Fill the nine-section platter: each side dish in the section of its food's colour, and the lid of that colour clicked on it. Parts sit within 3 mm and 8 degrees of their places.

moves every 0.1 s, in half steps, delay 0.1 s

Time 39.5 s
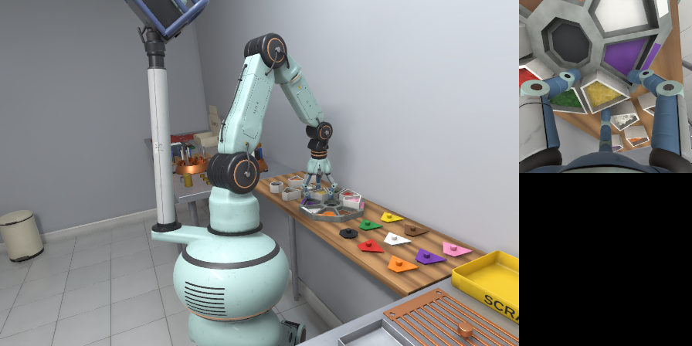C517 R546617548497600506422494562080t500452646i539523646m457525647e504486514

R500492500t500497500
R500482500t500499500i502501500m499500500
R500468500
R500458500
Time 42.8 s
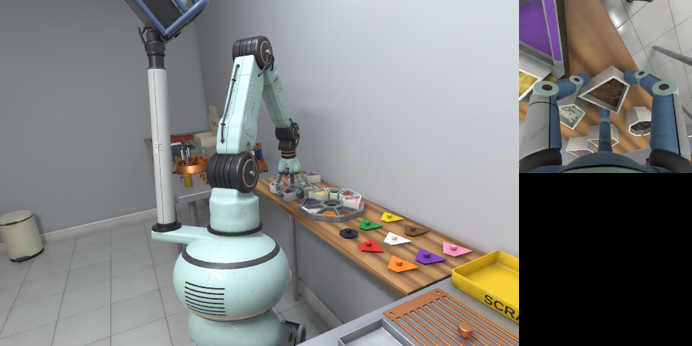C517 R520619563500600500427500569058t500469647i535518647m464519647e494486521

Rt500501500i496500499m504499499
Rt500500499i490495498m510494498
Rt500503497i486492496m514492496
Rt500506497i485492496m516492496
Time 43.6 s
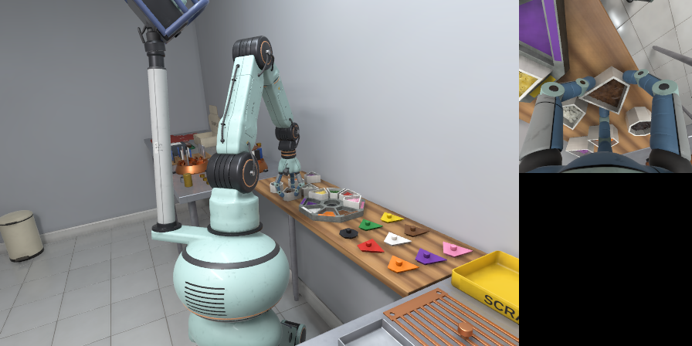C517 R520619563500600500427500569052t500475645i534517646m465517646e494486521

R500490500i485496496
R500478500
R500456500
R503440496500504500500
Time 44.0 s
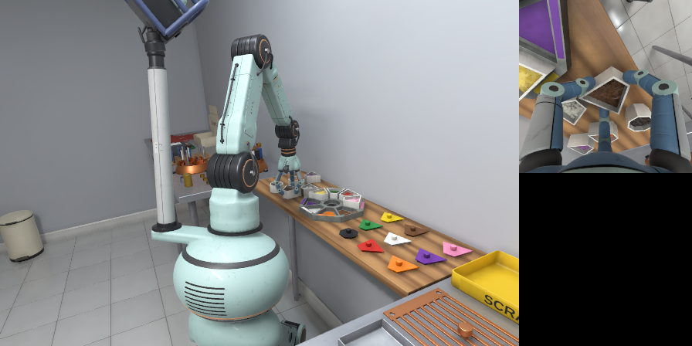C517 R520616563500600500427500569052t500475645i534517646m465517646e493485519

R512446484500518500500
R527462469500534500500m515495496
R545480450500558500500
R560494432500580500500i485496496
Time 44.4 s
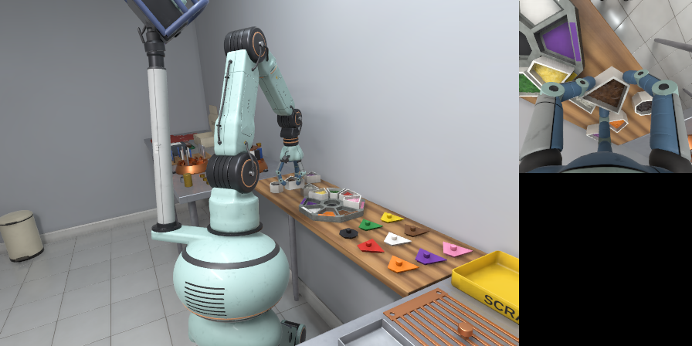C517 R524605559500600501441499581052t500475645i534517646m465517646e490480511

R568500421500590502500
R568500419500592500500
R568500421498592500500
R568500421498592500500
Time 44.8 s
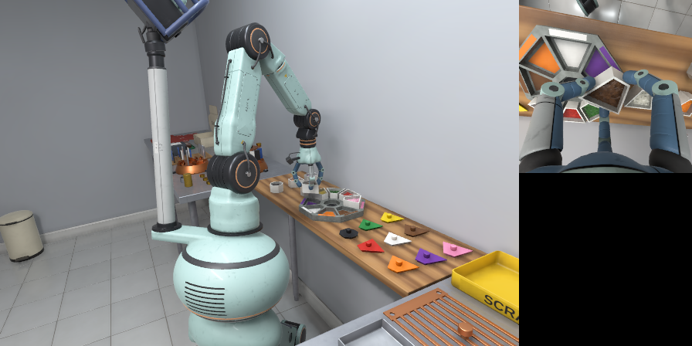C517 R540605539499600501515499599052t500475645i534517646m465517646e493479505

R568500421498592500500
R570500419498594500500
R568500421500590500500i484497496
R559502427498580498500
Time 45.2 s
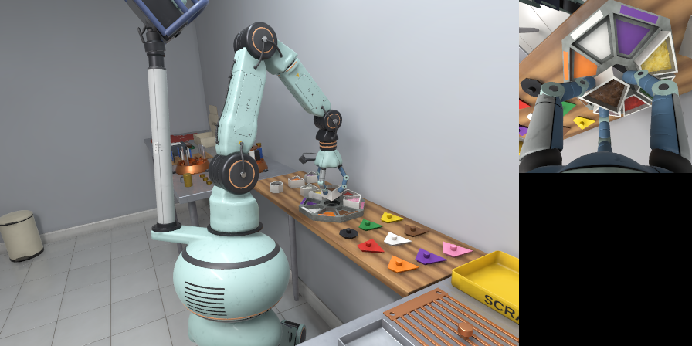C517 R553605524499600501569500572052t500475645i534517646m465517646e497480503

R541502449498558498500
R524502473498532500500i485496496m516495496
R510506489498512500500
R502512498t500504498m516496496
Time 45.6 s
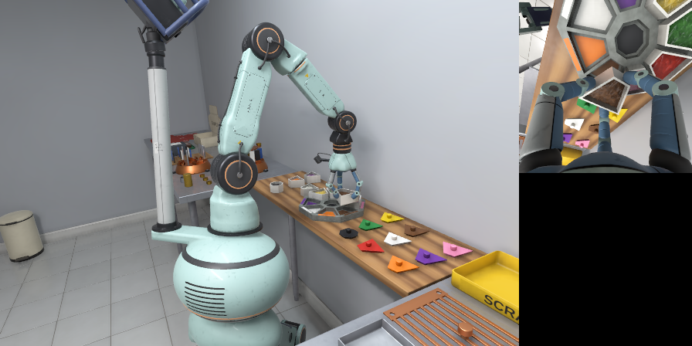C517 R561606515500600501591500542052t500475645i534518646m465517646e503481502

hold
hold
hold
R497504504t500504499
R497510506500498500500
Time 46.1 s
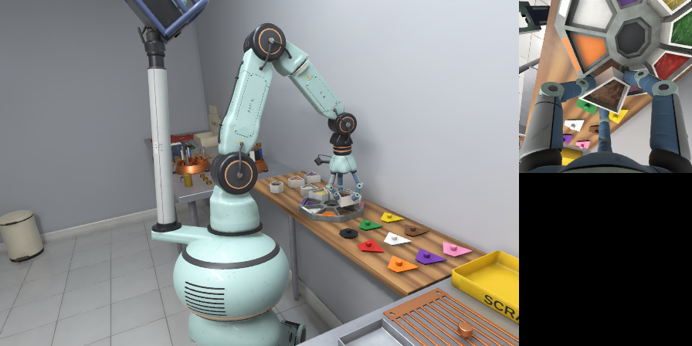C517 R561607515500600500591500542052t500475645i534518646m465517646e503481502

R497516504
R498522502
R500524500
R500526500
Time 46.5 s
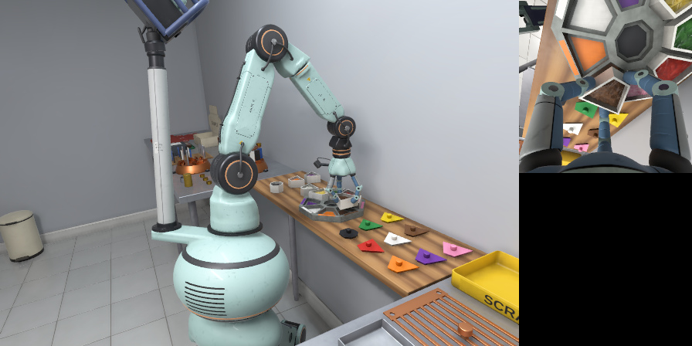C517 R560610516500600500590500543052t500475645i534518646m465517646e505482503

R500526500
R500524500
R500518500
R500510500m517496496
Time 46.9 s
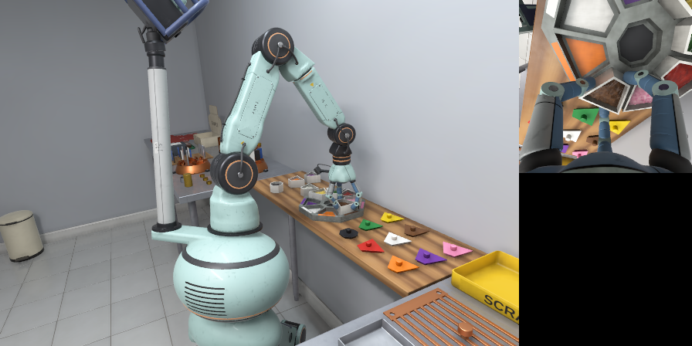C517 R560616516500600500590500543052t500475645i534518646m465517646e509485505

R500506500
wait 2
R500500500t500503499i488497497m512497497
Rt500501500i496499500m504499500
Rt500499500i501501500m499501500
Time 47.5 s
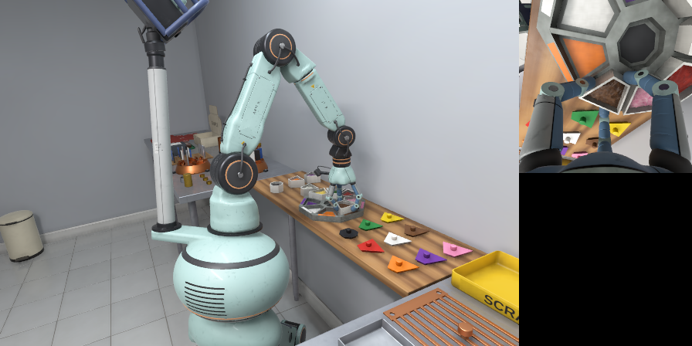C517 R560617516500600500590500543054t500474646i534518647m464517647e510485505

Rt500497500i503502500m497502500
Rt500495500i504503500m496503500
Rt500481501i511508500m489508500
Rt500482501i508506500m493506500
Ri502502500m498503500
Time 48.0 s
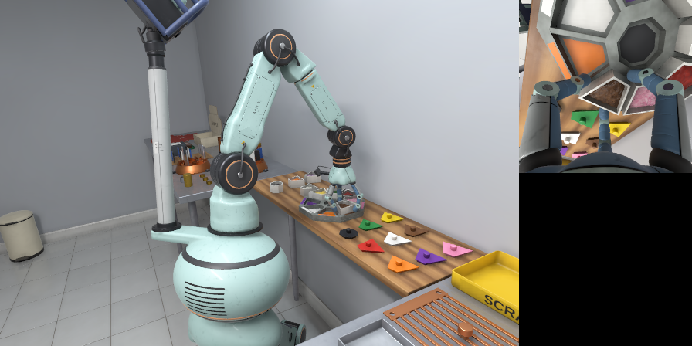C517 R561617516500600500590500543078t500458647i543524647m456524647e510485505

Rm503500500
R500498500t500495500i500501500m501501500
R500488500
R500478500t500501500i499500500m501500500
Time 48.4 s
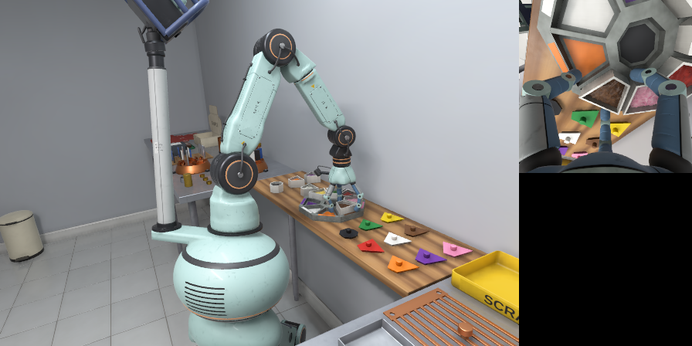C517 R560617516500600500590500543081t500452647i542524647m457524647e510485505

R500466500t500506500i494497500m505497500
R500460502t500503500i496498500m503498500
R499472510500498500500t500503500i495497500m505497500
R497490524500496498500t500499500i501500500m501500500
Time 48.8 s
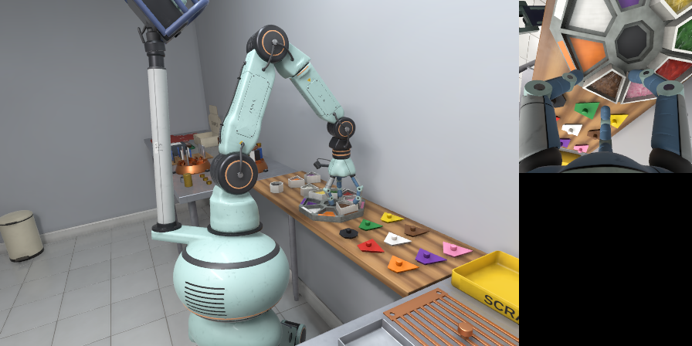C517 R560610516500600500590500543075t500455647i539523647m460523647e505482503

R492500559500494498500i501500500
R485500593501492496500
R482500615501488496500m499500500
R480500624503486496500
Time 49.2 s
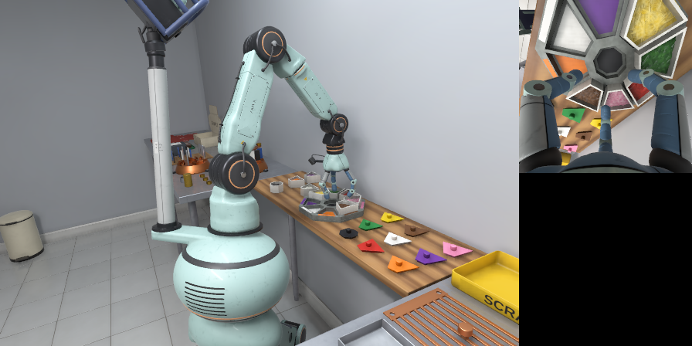C517 R558609534503600500587498549074t500455647i539522647m461523647e503483508

R480500626503486496500
R480500624503488494500
R480500626503488494500
R480500628503486496500
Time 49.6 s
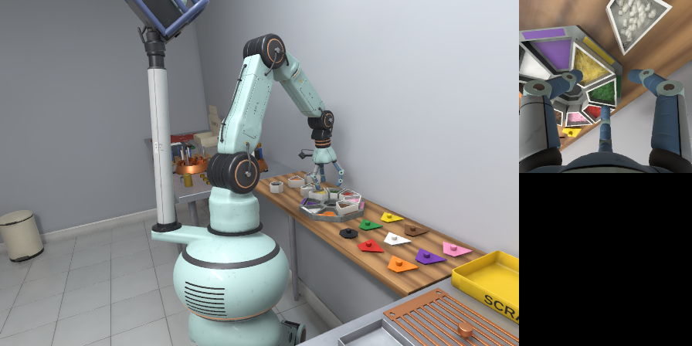C517 R554609558506600501582494556075t500454647i539522647m461522647e503486515

R480500626503486496500
R480502626505486495500
R478502624505486495500
R480500626503488496500
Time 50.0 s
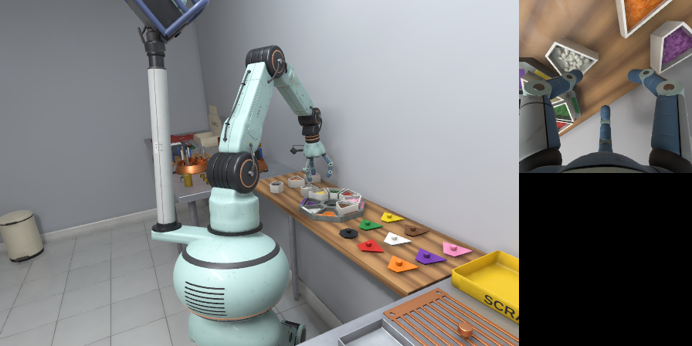C517 R550609586510599503576491565075t500454647i539522647m461522647e504493527

R481500621503488496500
R483502609505488497500
R489502575503492496500
R494504542503496496500
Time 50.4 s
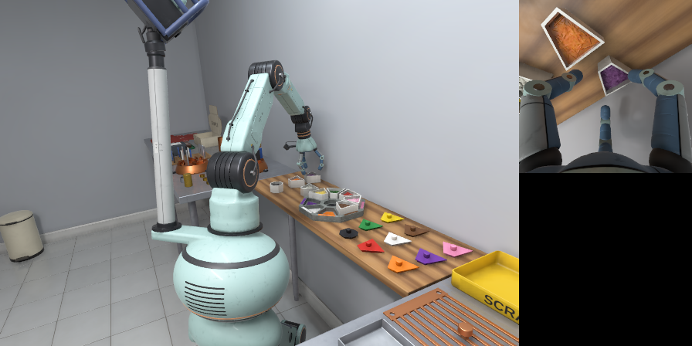C517 R546609611512599505570488571075t500454647i539522647m461522647e504503540

R498504516
R499502504502498500500
hold
hold
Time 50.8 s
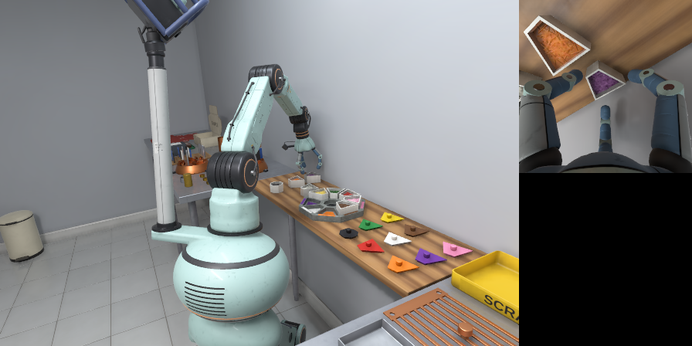C517 R546610615513599506568487572075t500454647i539522647m461522647e504506543

R506504501
R510510503
R508526503
R504538501t500501500i499500500m501499500
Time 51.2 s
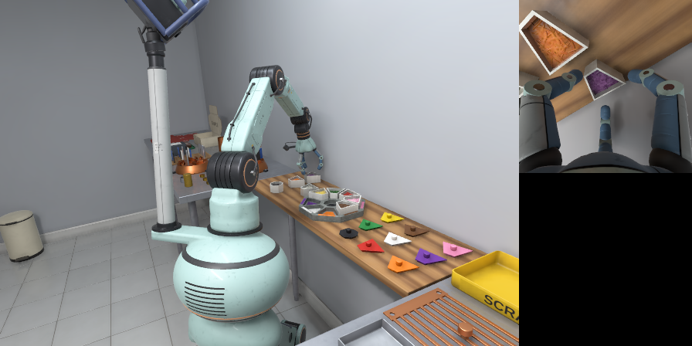C517 R547612615513599506568487572075t500454647i539522647m461522647e505508545

R502536500t500504499i494497499m506497499
R500526500t500501500i499500500m501500500
R500514500t500504499i495497499m505497499
Rt500500501i501501500m498501500
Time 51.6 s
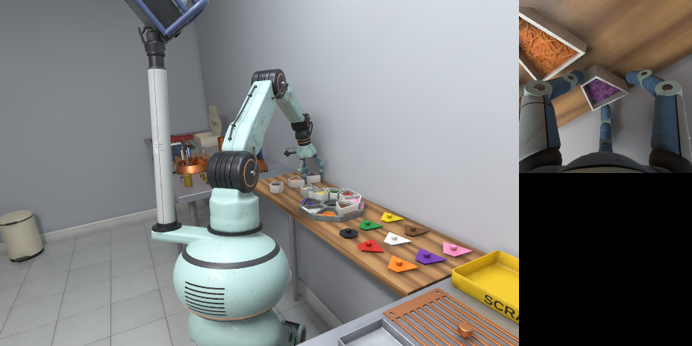C517 R548618615513599506568487572069t500457646i536521646m464521646e506511546

hold
Ri496497501m499500501
Ri490494501
Ri490494500
Ri489494500
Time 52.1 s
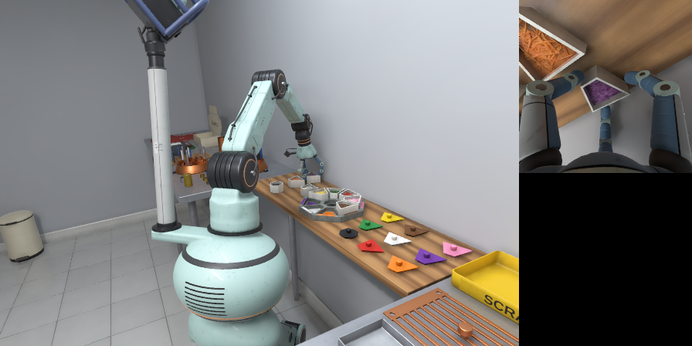C517 R548618615513599506568487572067t500457647i533519647m463522647e506511546

Ri489494500
Rt500502500i495497500m502499500
Rt500507499i497498498m507496499
Rt500510498i494496496m512493497
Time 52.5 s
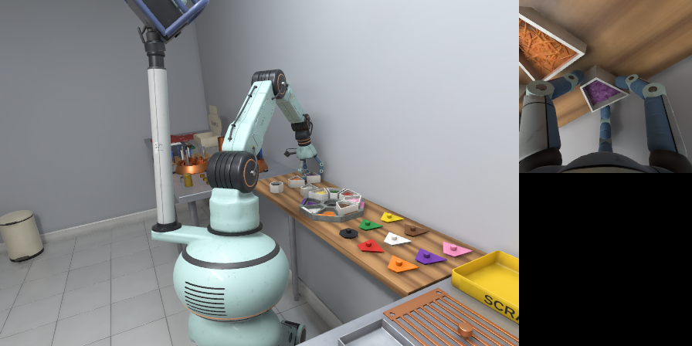C517 R548618615513599506568487572057t500457647i521512647m464521647e506511546

Rt500512497i491495495m514491496
hold
Rt500510498
hold
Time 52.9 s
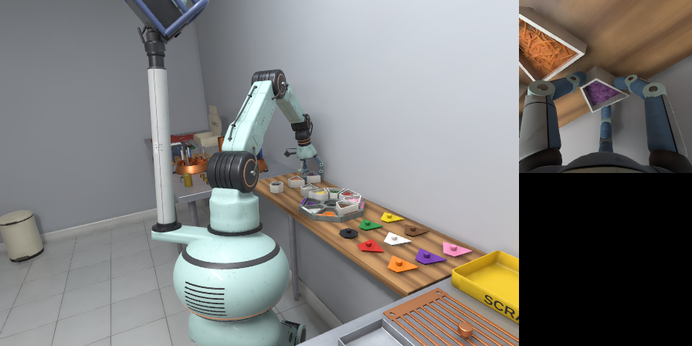C517 R548618615513599506568487572053t500460646i520511645m466521647e506511546

hold
R498490500i492497497
R499476494500496500500
R497454475500478500500
R495436451500458500500
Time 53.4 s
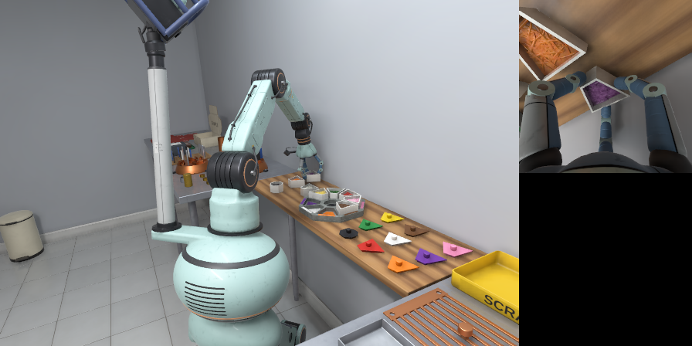C517 R547615614513599506566487574053t500460646i520512645m466521647e505507543

R493442422500434500500
R490464402498414500500
R488484395498406500500
R489494393498402500500
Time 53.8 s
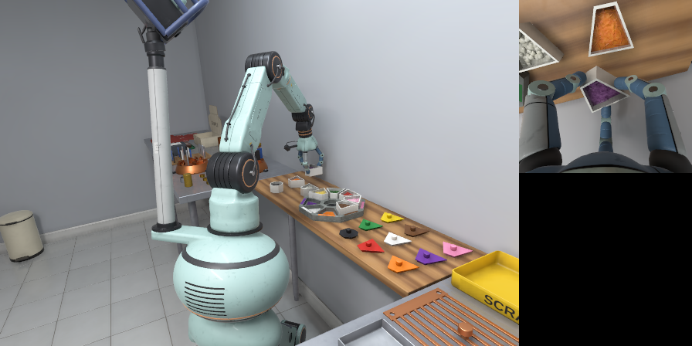C517 R546605599509599512528486595053t500460646i520512645m466521647e502495531

R489500391498402500500
R488500395498404498500
R489500393498402498500
R489500393496402499500
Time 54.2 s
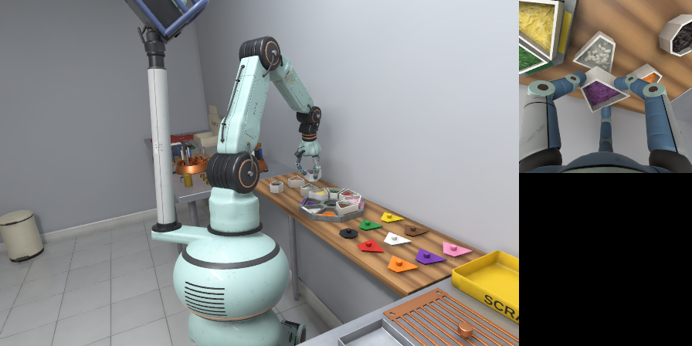C517 R542605576500599515457486589053t500460646i520512645m466521647e499486518

R488500395496404499500i493497497m512490496
R488500395498404500500
R490500400498406500500
R491500408498414500500
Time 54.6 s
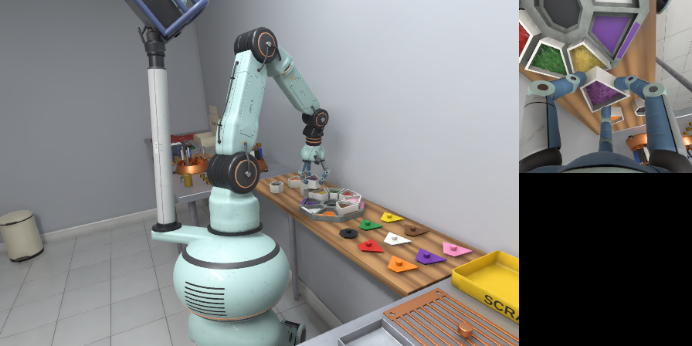C517 R539605553490599511408487538053t500460646i520512645m466521646e497481509

R491500432496438499500
R495502463496464499500
R498508484498482500500
R501512496
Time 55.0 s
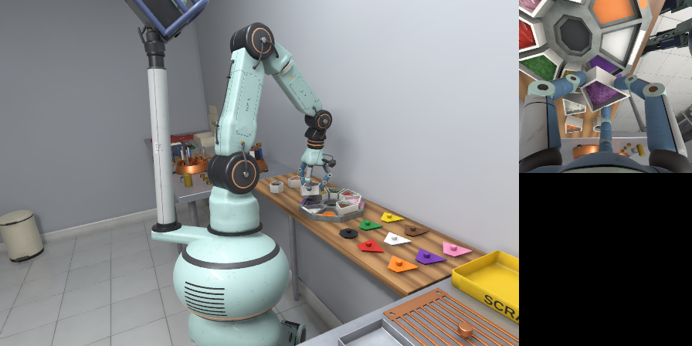C517 R537605538487599505401487492053t500460646i520512645m466521646e495480505

R502508500i493498498
hold
hold
hold
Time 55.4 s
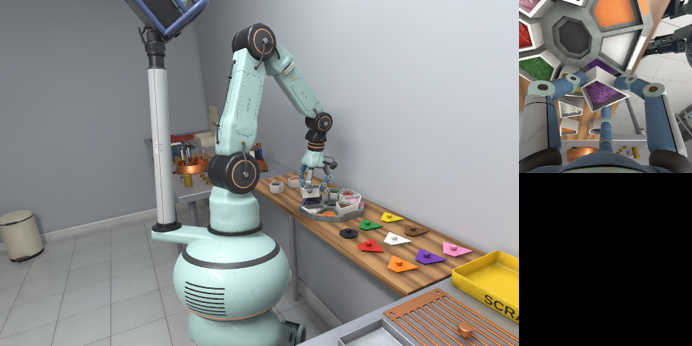C517 R537607537487599504401487489053t500460646i520512645m466521646e496480506

R500504502
R500508502
R500514500
R500520500
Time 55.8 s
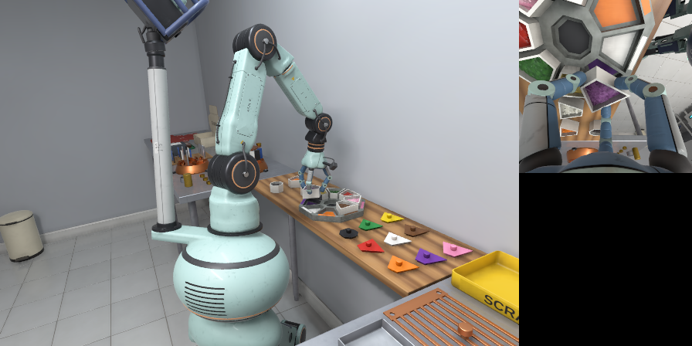C517 R537608537487599504401487489053t500460646i520512645m466521646e497481506

R500526500
R500526500
R500524500
R498522500
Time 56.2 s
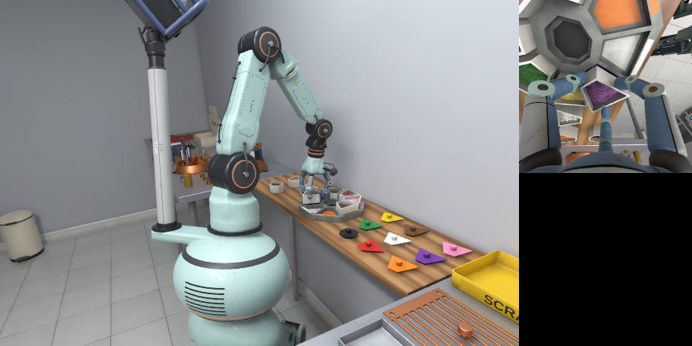C517 R537614537487599504401487489053t500460646i520512645m466521646e501483509

R498516500
R500510500
R500506500
Ri493499498m512489496
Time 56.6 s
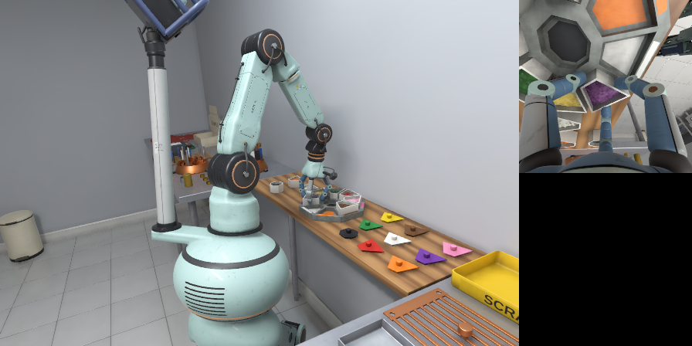C517 R537617537487599504401487489053t500460646i520512645m466521646e502484510

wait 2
Rt500505499i497499499m506494499
R500498500t500501500i500499500m501500500
Rt500498500i502501500m498501500
Rt500496500i504502500m497502500
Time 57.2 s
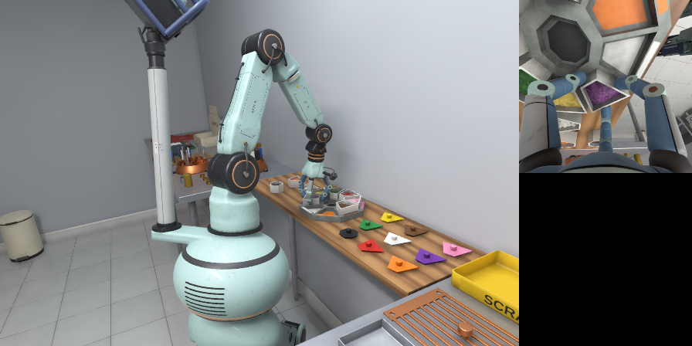C517 R537616537487599504401487489055t500459647i521512646m465522647e502484510

Rt500494500i512507500m495502500
Rt500495500i515509501m495502500
Rt500499500i513507501m499500500
Rt500502500m502498500
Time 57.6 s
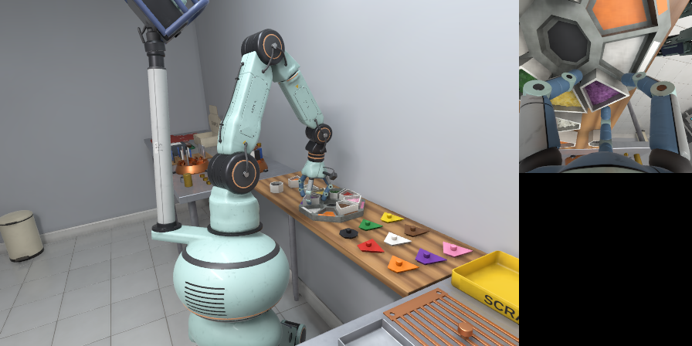C517 R537616537487599504401487489071t500454647i532519646m460524647e502484510

Rt500499500i506503500m499500500
hold
Rt500498500m498501500
Ri502501500
R500494500t500496500i504503500m497502500
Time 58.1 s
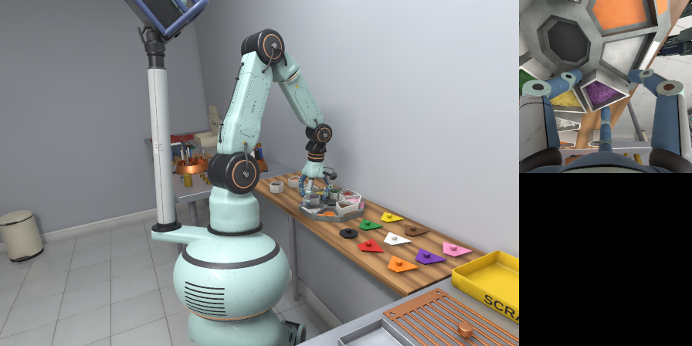C517 R537616537487599504401487489077t500453647i540523647m460523647e502484510

R500486500i504502500
R500472500t500499500i502501500m499501500
R500460500
R500460502
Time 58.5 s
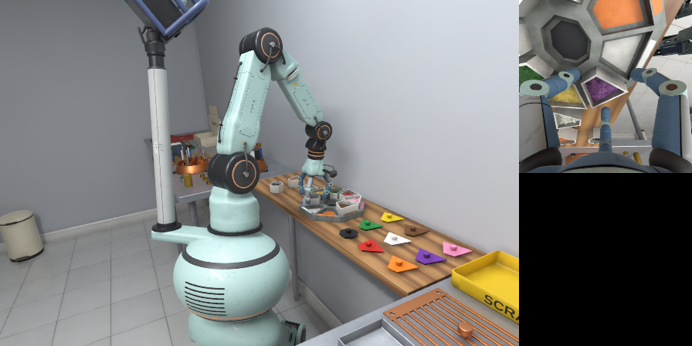C517 R537613537487599504401487489083t500450647i543525647m457525647e500482509

R499478504
R502492527498506498500
R502500557499516494500
R502506585497522492500
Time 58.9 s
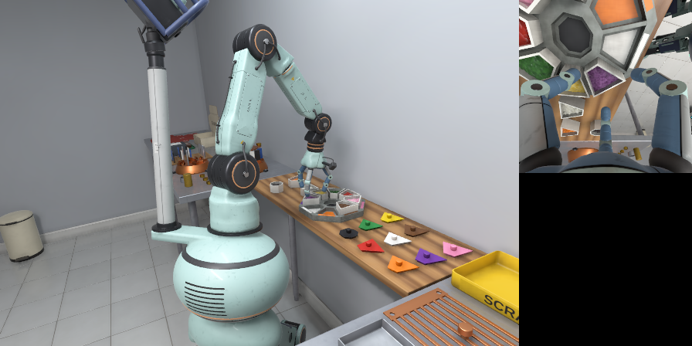C517 R538608541488599504401489493082t500451647i543525647m458525647e497481508

R503508609495528489500
R502510617495530489500
R500510611497528492500
R502510589497522494500
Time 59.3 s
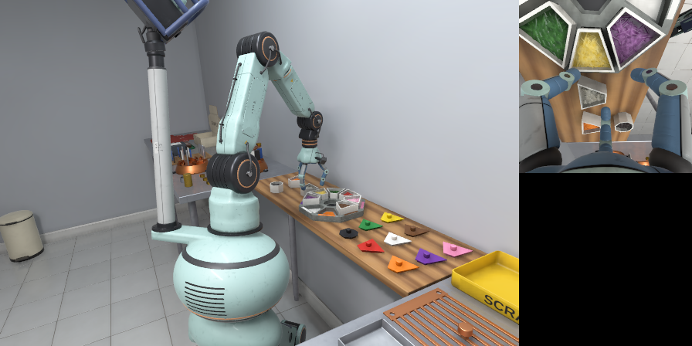C517 R538609561496600502401496511082t500451647i543525647m458525647e499485516

R503506553499514496500
R500502526501508496500
hold
hold
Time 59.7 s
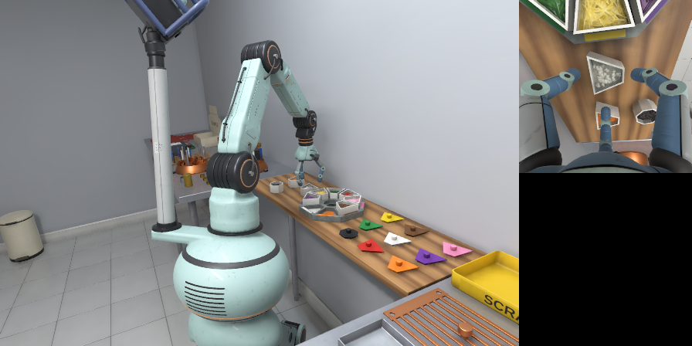C517 R539610575500600500403500523082t500451647i543525647m458525647e500489524

hold
hold
R498508498500498502500
R497516495500496502500
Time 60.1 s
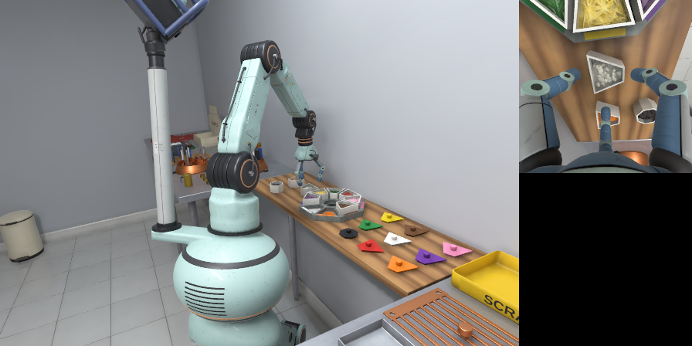C517 R539611574500600500402500522082t500451647i543525647m458525647e501490524

R497530495
R498540498t500501500i499499500m501499500
R500534500t500505500i494497500m505496500
R500520500t500501500i499500500m500499500
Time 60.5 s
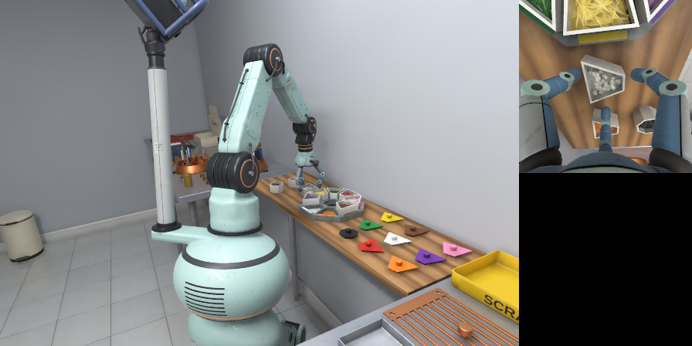C517 R538617574499600500402499521081t500451647i542524647m458524647e502492526

R500508498t500505499i494497499m506497499
Rt500499500i501500500m499501500
R500500500
Rt500505500i495497500m505497500
Rt500512500i490494500m510494500
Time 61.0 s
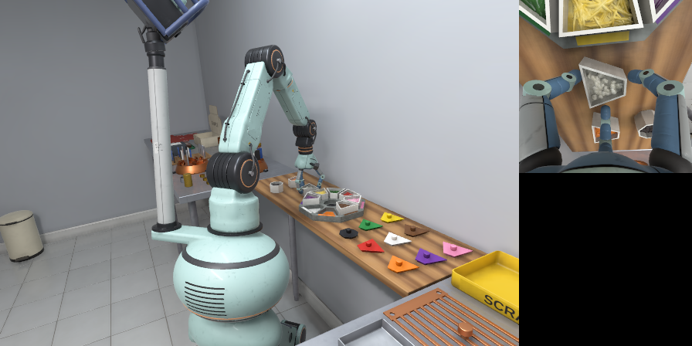C517 R538619574499600500402499521076t500454647i540523646m460523647e503493527

Rt500512500i490494500m510494500
Rt500501500i501500500m510494500
Rt500498500m511494500
Rm511494500
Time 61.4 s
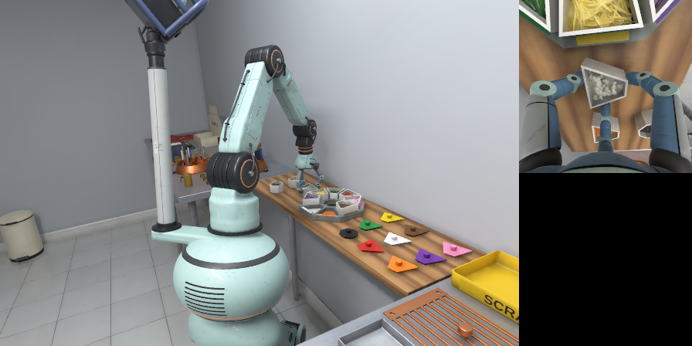C517 R538619574500600500402500521060t500460647i535522647m471517647e503493527

Rt500501500i500499500
Rt500506499i494496499m502498498
Rt500510498i488493498m505497496
Rt500512497i485492496m508495495
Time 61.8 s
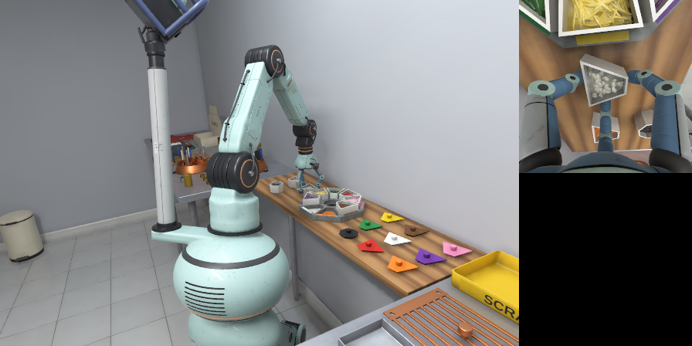C517 R538619574499600500402500521055t500459647i537521647m479512647e503493527

Ri487491497
Ri489490497m507496497
hold
hold
R500490500
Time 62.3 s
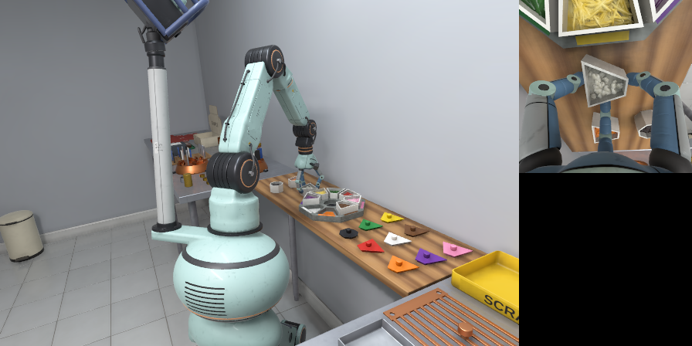C517 R538619574499600500402500521052t500461646i533522646m480512645e503493527

R500476500
R500454500
R500436498
R501446494500508500500
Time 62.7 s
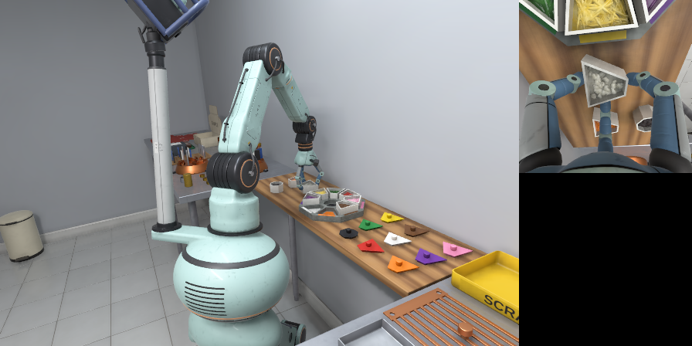C517 R538612574500600500402500521052t500461646i533522646m480512645e500489523

R500464488500522500500i490489497m507497497
R502484474500550500500
R502496458500574500500
R501500448500588502500
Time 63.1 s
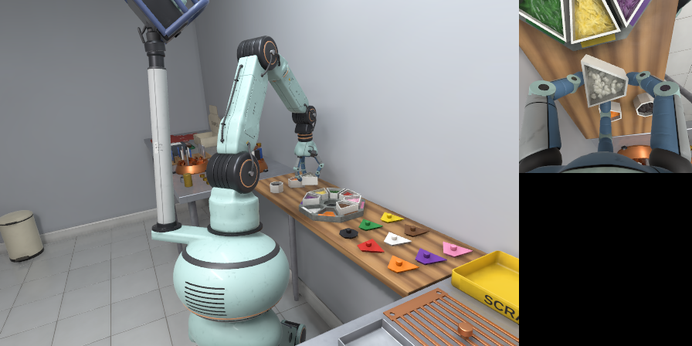C517 R538605571500600500408500540052t500461646i534521646m480512645e498486519

R502500444500596502500
R502500444500596500500
R502500444500596500500
R502498444500594502500
